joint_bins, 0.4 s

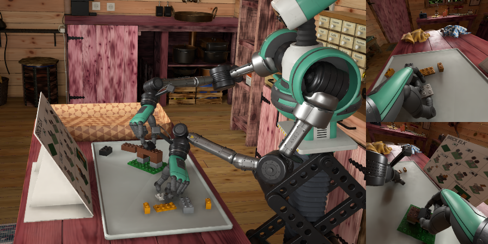R joints 59 40 -57 84 89 -60 -12, 540 -88 96, -26 25 -93, 68 73 0, 15, tips 15 25 124, 15 66 125, 6 45 63, -10 43 56, -22 42 51. L joints 25 -1 -33 85 -39 -112 141, 504 159 11, 49 18 -85, 36 -93 0, 26, tips 16 -18 106, 16 -76 108, 6 -43 74, -10 -40 66, -21 -39 60. Torso joints 246. Base. Camera 556 1507 711, -8 -95 -32, -100 7 4

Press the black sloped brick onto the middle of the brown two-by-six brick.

124 126 127 124 127 131 124 1 128 128 128 128 128 128 128 128 128 128 128 128 128 128 128 129 128 128 127 128 128 128 71 128 128 128 128 128 128 128 128 128 128 128 128 128 128 128 128 128 128 128
